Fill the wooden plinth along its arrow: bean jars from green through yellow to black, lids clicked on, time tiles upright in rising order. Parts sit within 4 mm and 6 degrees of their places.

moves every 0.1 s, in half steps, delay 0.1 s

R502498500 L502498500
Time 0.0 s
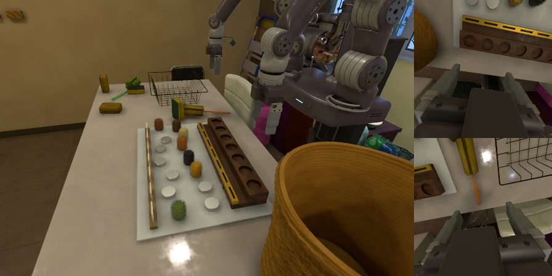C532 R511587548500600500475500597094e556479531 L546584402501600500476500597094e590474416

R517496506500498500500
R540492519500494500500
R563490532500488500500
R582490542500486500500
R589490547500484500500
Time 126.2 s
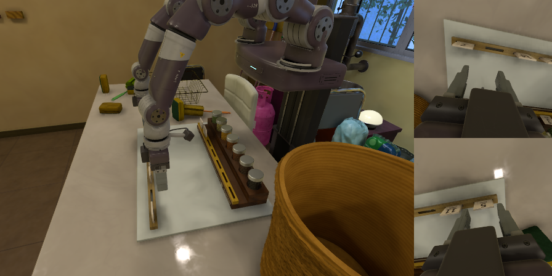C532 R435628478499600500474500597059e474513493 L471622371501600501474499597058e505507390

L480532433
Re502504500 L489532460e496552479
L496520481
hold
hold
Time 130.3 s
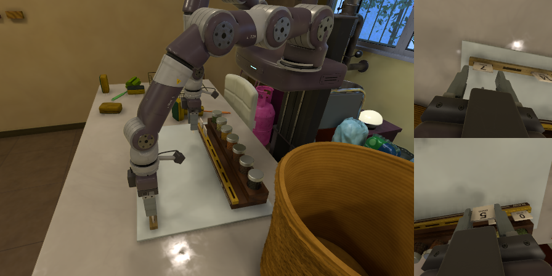C532 R495620457499600499474500597048e501493464 L467628361501600501475500597058e505518385

R580526471
R553534478
R527536489
R510524497
hold
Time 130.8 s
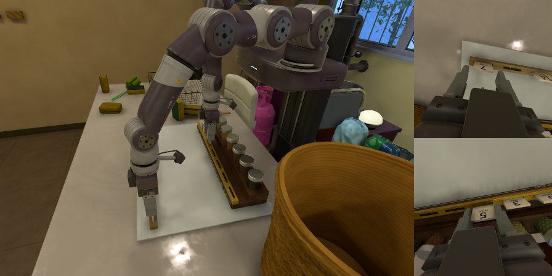C532 R508628452499600499474500597048e510501456 L467628361501600501475500597058e505518385

hold
hold
R504502502
R502506502
R502510502
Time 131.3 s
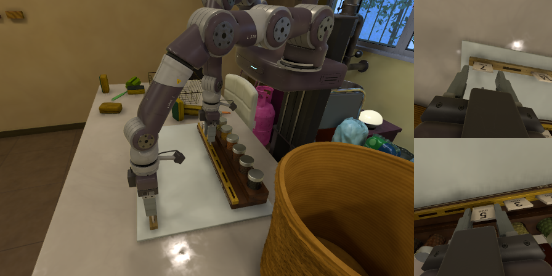C532 R508629452499600499474501597048e510502456 L467628361501600501475500597058e505518385

R502514502
R502516502
R502514502
R502510504
R502506504
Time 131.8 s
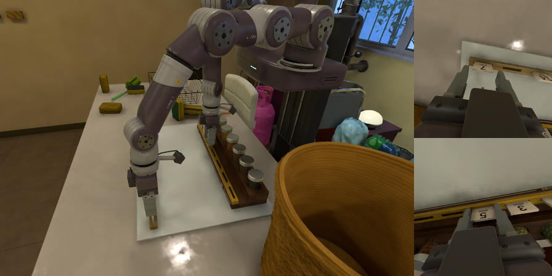C532 R508633452499600499474501597048e510506456 L467628361501600501475500597058e505518385

hold
hold
R502498502
hold
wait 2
R502498502500500500511
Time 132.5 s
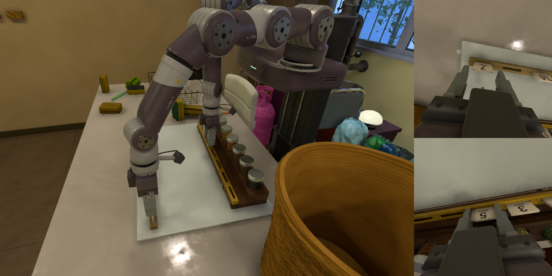C532 R508633452499600499474501597048e510506456 L467628361501600501475500597058e505518385

hold
hold
hold
hold
hold
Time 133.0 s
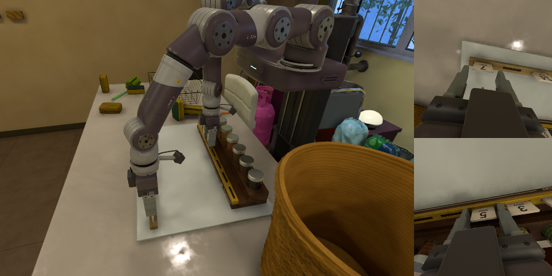C532 R508633452499600499474501597059e510506456 L467628361501600501475500597058e505518385

hold
hold
hold
hold
hold
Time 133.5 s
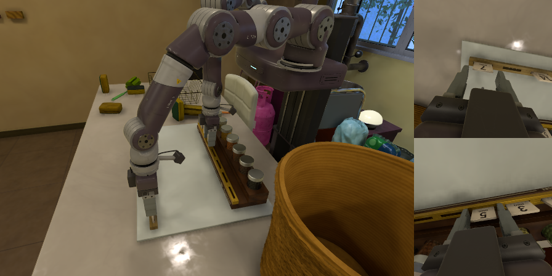C532 R508633452499600499474501597059e510506456 L467628361501600501475500597058e505518385

hold
hold
hold
hold
hold
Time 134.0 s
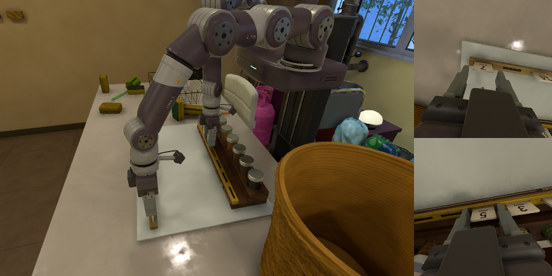C532 R508633452499600499474501597059e510506456 L467628361501600501475500597058e505518385

hold
L502516504
L503534504
L504538502498500500500
L502532502
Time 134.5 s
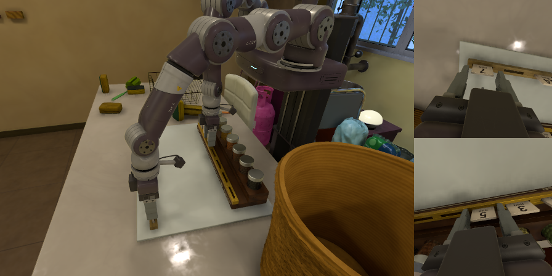C532 R508633452499600499474501597059e510506456 L467633361501600500474500597058e505522385

L502522502
L502510502
L502502502
hold
hold
L502498502500500500487
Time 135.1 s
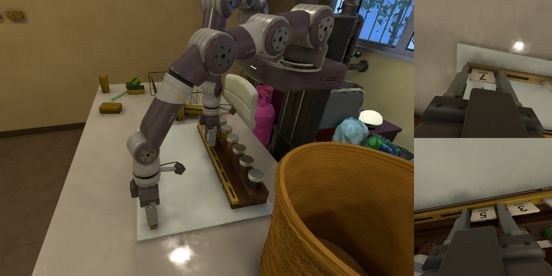C532 R508633452499600499474501597059e510506456 L467638361501600500475500597058e505528386

hold
hold
hold
R500486502 L502482504500500500497
R500460502 L503456504
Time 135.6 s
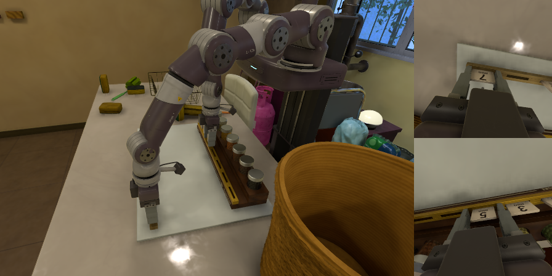C532 R508632452499600499474501597059e510505456 L467637361501600500475500597047e505526386

R496438514 L512438520
R488426531 L532436550
R477434556 L547446578
R464458580 L555468593
R456482593 L559486598
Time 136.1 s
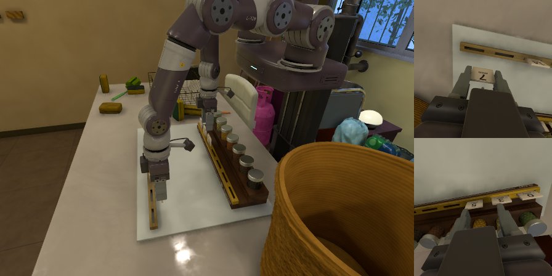C532 R502616463499600499474501597059e504489466 L476623375500600499475501597047e503503391

R454494595 L557496597
R455498591 L559500598
R459504590 L561502596
R467506575 L557502594502500500500
R480508550 L549500580
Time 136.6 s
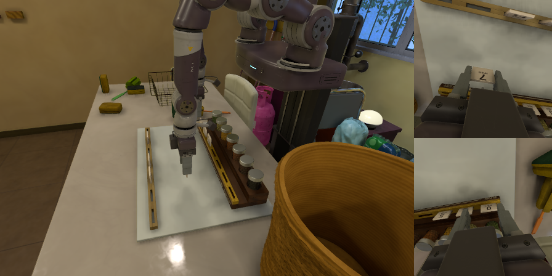C532 R491616486500600499474501597059e488489486 L491623401500600500475500597047e501496404

R488510531 L546502568
R494508519 L549504574
L552504585
L557506592
R502498502500500500500 L556510589
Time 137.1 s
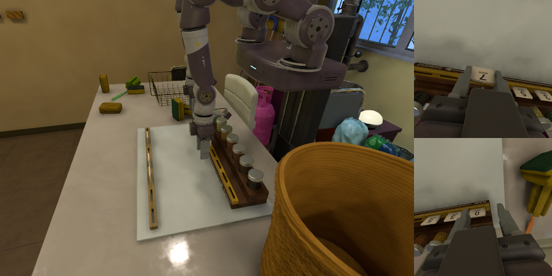C532 R489618490499600499474500597059e486491490 L505624422500600499474501597047e498497422

L545514574
L534516554
L520514531
L509506511
Le514498502
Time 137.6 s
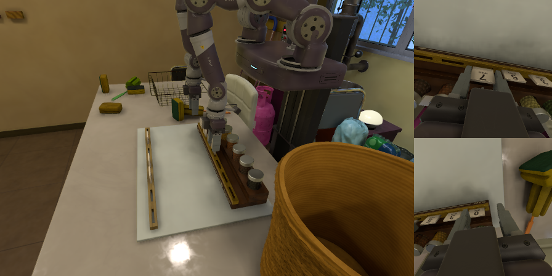C532 R488618491500600499474501597059e486491490 L513628435500600499474501597047e497502436

Le514496500
L502500500
hold
hold
hold
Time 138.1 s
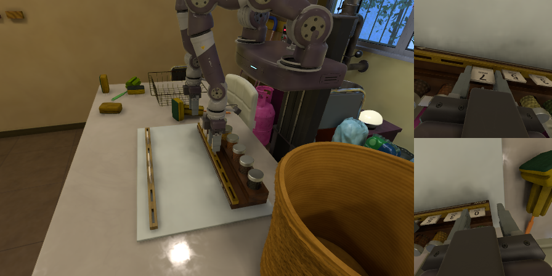C532 R489618491500600499474501597059e486491490 L513628435500600500475500597047e498502436

hold
R502498498
hold
R502500498
hold
R502498500
L502500498
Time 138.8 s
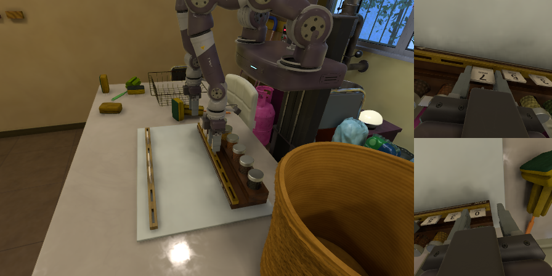C532 R489618490500600499474501597059e486491490 L513628434501600500475500597047e498502436

L502504498
L502508498
L500512498
L502514500
L502514500
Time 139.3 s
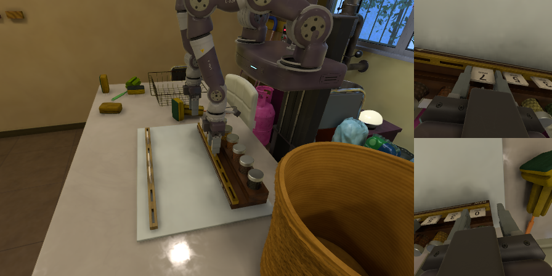C532 R489618490500600499474501597059e486491490 L513631434501600500475500597047e497505436

L502514500498500500500
L502510500
L502506500500500500500
hold
hold
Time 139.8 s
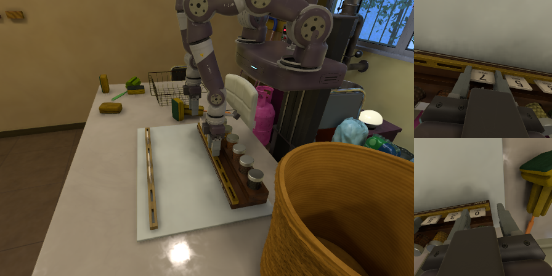C532 R489618490500600499474501597059e486491490 L513633434501600500474501597047e497507436

L502498500
hold
hold
hold
L502498500500500500511
hold
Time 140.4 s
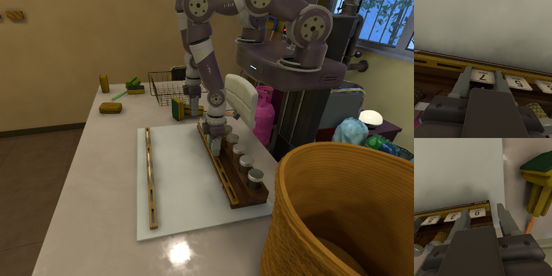C532 R488618490500600499474501597059e486491490 L513633434501600499474501597050e497507436

hold
hold
hold
hold
hold
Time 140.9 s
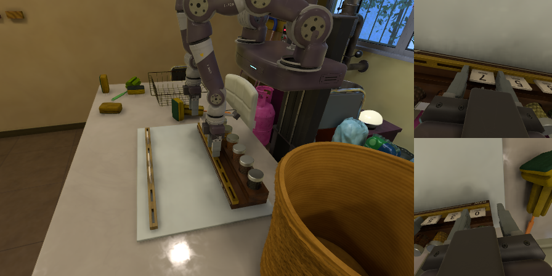C532 R488618490500600499474501597059e486491490 L512633434501600499474501597058e497507436

hold
hold
hold
hold
hold
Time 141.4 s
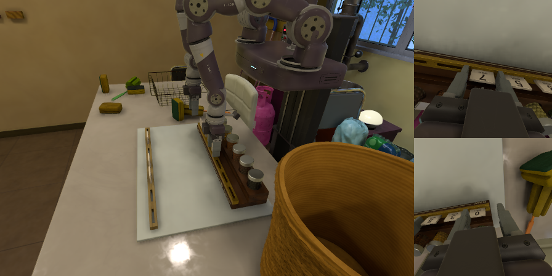C532 R489618490500600499474501597059e486491490 L513633434501600499474501597058e497507436

hold
L502476500
L498452500
L477442493
L449444488
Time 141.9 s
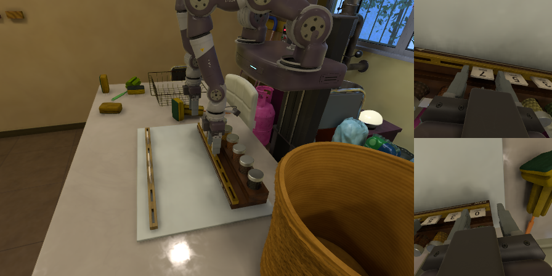C532 R488618490500600499474501597059e486491490 L511626434501600499475501597058e499498435

L426462481
L416482478
L428492481
L449498488
L463500493
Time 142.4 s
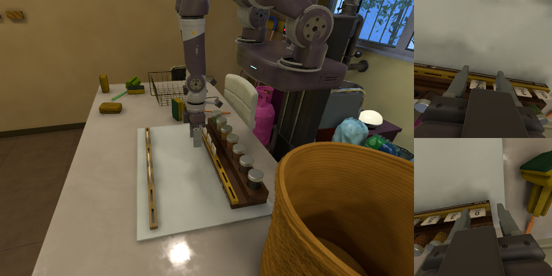C532 R488618490500600499474501597059e486491490 L492619429501600500475500597058e498492429

L467500492
L459500489
L435500484
L414502478
L406506477
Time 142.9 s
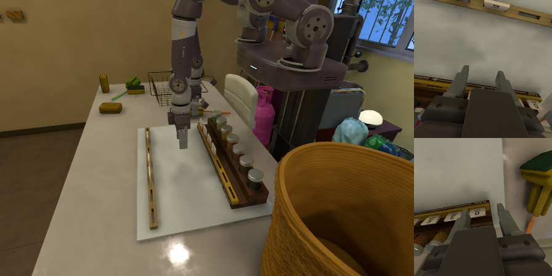C532 R489618490500600499474501597059e486491490 L477620426501600499475501597058e496496426

L406512477
L414518480
L427522483
L451526488
L473528493
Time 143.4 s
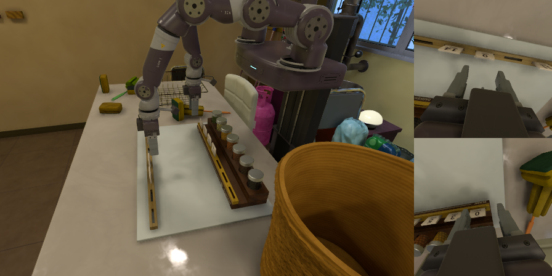C532 R488618490500600499474501597059e486491490 L454625420502600500474501597058e493512423

L490518497
hold
hold
hold
hold
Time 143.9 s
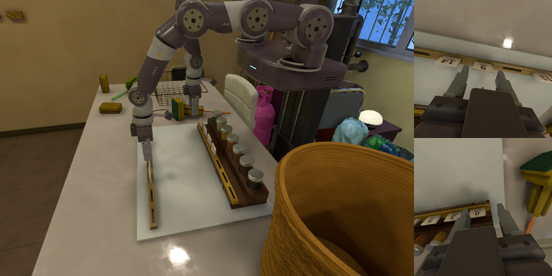C532 R489618490500600499474501597059e486491490 L452628419501600499474501597058e493515423

L502502500
L502518500
L502532500
L502536500
L504532500
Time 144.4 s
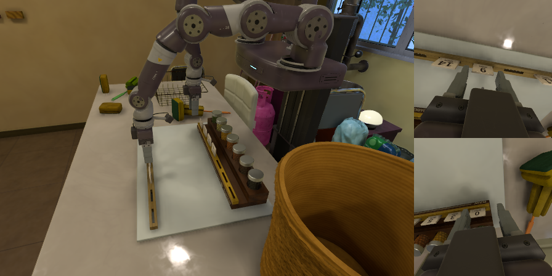C532 R489618490500600499474501597059e486491490 L452634419501600499474501597058e493521423

L504522500
L502512500
hold
hold
L502498500500500500487
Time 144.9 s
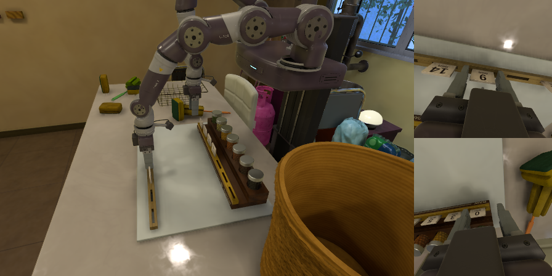C532 R489618490500600499474501597059e486491490 L452638419501600499474501597058e493525423

hold
hold
hold
L504494500500500500497
L504476500
L510456501
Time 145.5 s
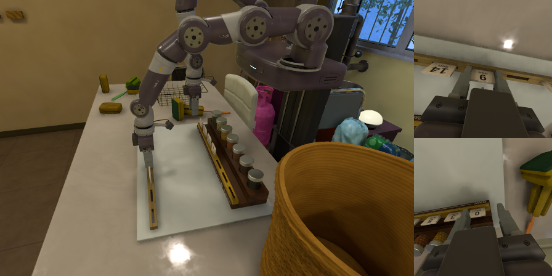C532 R488618490500600499474501597059e486491490 L452637419501600499474501597047e493523423

L538446501
L569448498
L587462496
L597478496
L603488496
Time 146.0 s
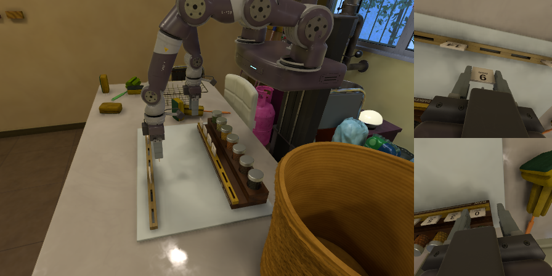C532 R489618490500600499474501597059e486491490 L467626419500600499474501597047e495503421

L603494496
L601498498
L601498498
L599500496500500500500
L601504494
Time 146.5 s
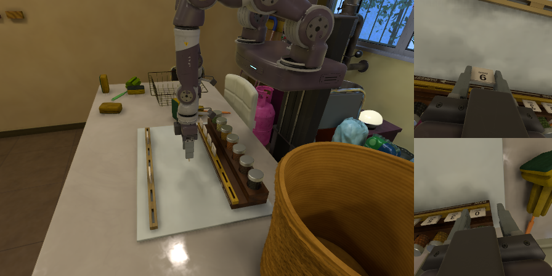C532 R488618490500600499474501597059e486491490 L494624418500600500475500597047e499497418

L595506495
L583508498
L563512499
L544514499
Re502500500 L524510501e489518491
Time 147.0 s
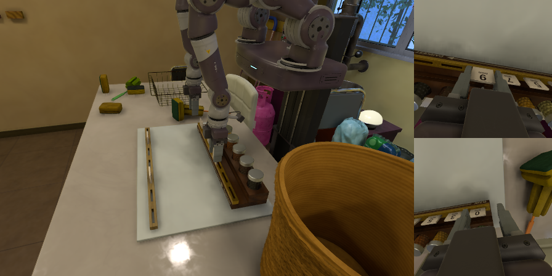C532 R489618490500600499474501597059e486491490 L515626417500600500475500597047e500501414

hold
hold
hold
L502502500
L502506500
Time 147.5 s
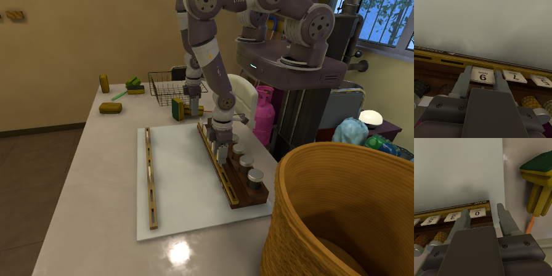C532 R489618490500600499474501597059e486491490 L517628417501600500475500597047e499503413

L500510500
L500514500
L502516500
L502514500
L502510500
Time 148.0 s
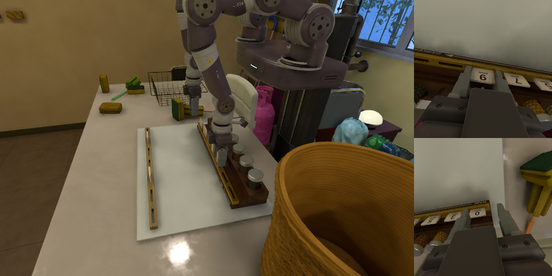C532 R488618490500600499474501597059e486491490 L517632417501600500474500597047e498508413

L502504502
L502500502
hold
hold
L502500500500500500511
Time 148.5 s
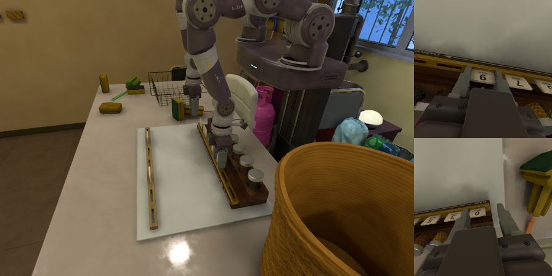C532 R489618490500600499474501597059e486491490 L517633417501600500474500597047e498508413

hold
hold
hold
hold
hold
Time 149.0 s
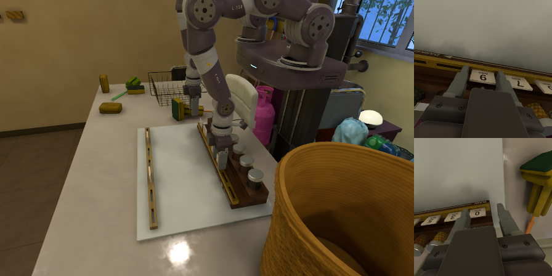C532 R489618490500600499474501597059e486491490 L517633417501600500474500597058e498508413

hold
hold
L502472502
L498444504
L482428512500504500500
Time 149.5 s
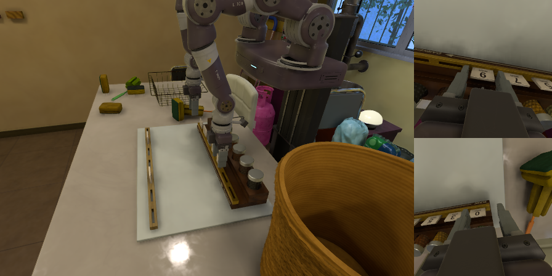C532 R488618490500600499474501597059e486491490 L517627417501600500475500597058e499502414

L461424523500506500500
L437440537500506502500
L418464546500508502500
L409484551502506502500
L405494553
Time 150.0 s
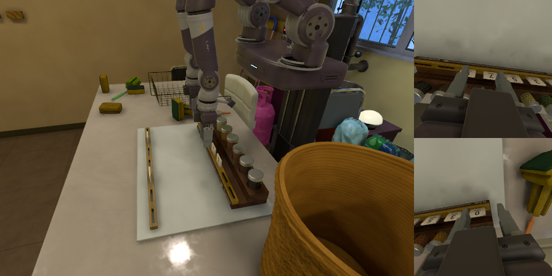C532 R489618490500600499474501597059e486491490 L499615427499600500480500598058e501487427

L407498551502500504500
L409500550502498504500
L409502551502498504500
L409504551502498504500
L409506551500498504500
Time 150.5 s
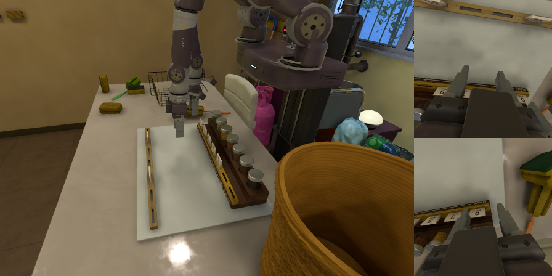C532 R489618490500600499474501597059e486491490 L473615441497600500479499598058e498492438

L411510550500498504500
L411514550499496506500
L412520548499496506500
L420528545499496506500
L431534540497496506500
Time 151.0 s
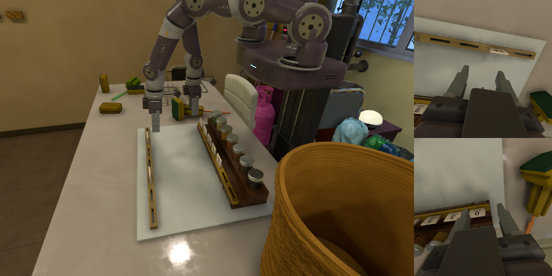C532 R488618490500600499474501597059e486491490 L448621455494600498476500597058e495509446

L451538524
L472538513
L489524505
L500508500
L502500498
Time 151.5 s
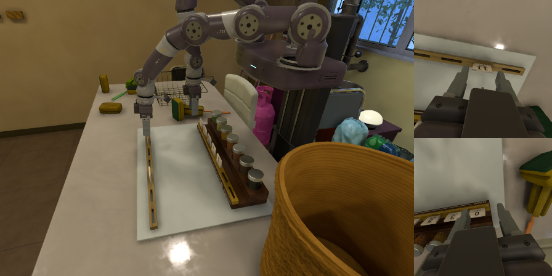C532 R488618490500600499474501597059e486491490 L440628459493600497475501597058e495524448

hold
hold
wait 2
L504498497
hold
hold
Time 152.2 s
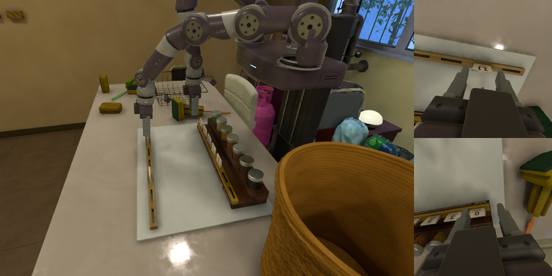C532 R488618490500600499474501597059e486491490 L441629458492600497475501597058e495524448

hold
L504516500500498500500
L504536500
L504540500
L502532500
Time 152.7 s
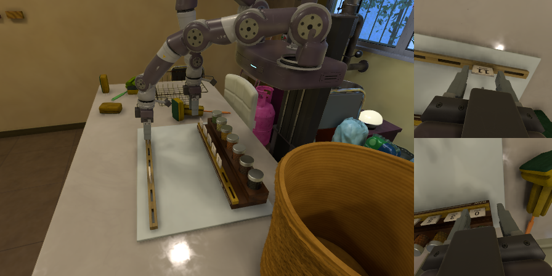C532 R488618490500600499474501597059e486491490 L441635459493600497474501597058e496532448

L502520498
L502510498
L502504498
hold
hold
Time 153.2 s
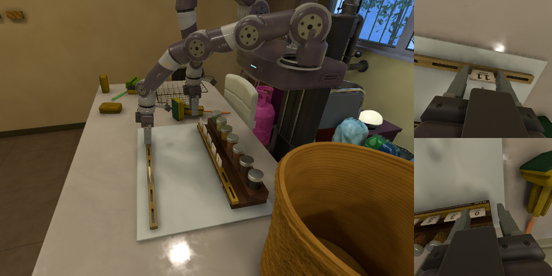C532 R489618490500600499474501597059e486491490 L441638459493600497474501597058e497537447

L504498500500500502487
hold
hold
hold
L502492498
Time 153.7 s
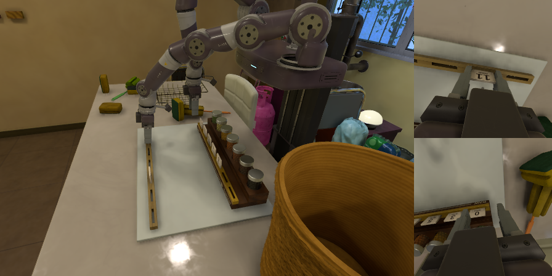C532 R489618490500600499474501597059e486491490 L441638459492600497474501597047e497536448

L502472498500500500497
L509450495
L529438479500504498500
L555438460500510498500
L575450449500512498500
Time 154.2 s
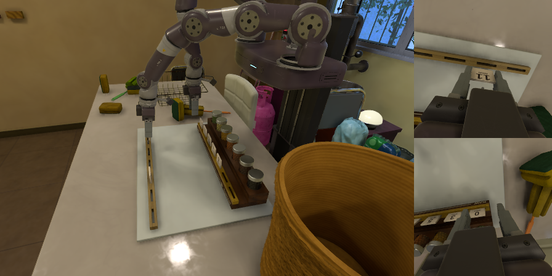C532 R488618491500600499474501597059e486491490 L446626454492600498478500597047e495515446

L584464440500512498500
L588476438498510498500
L590484436498510498500
L588488436500510498500
L589490434498508498500
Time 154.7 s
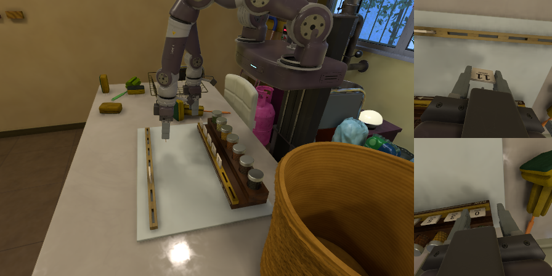C532 R489618490500600499474501597059e486491490 L469620438492600499488500599047e497496436

L588494436498506498500
L590494438
L590496436
L592498437
L590498438500496500500
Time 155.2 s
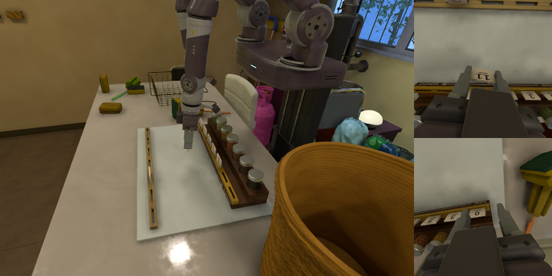C532 R489618490500600499474501597059e486491490 L493618420492600499491500600047e512492422

L588500438500494500500
L586502436498490498500
L586508438498486498500
L579520443498484500500
L569532450498482500500
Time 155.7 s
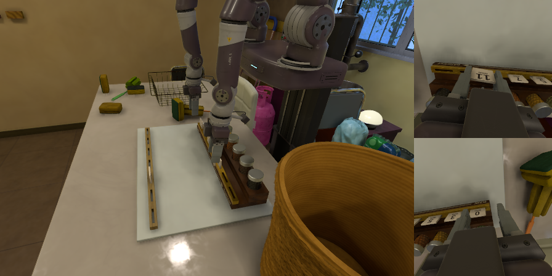C532 R489618490500600499474501597059e486491490 L516621404492600499481499598047e531494409

L546540467498486500500
L524538485
L509524493
hold
hold
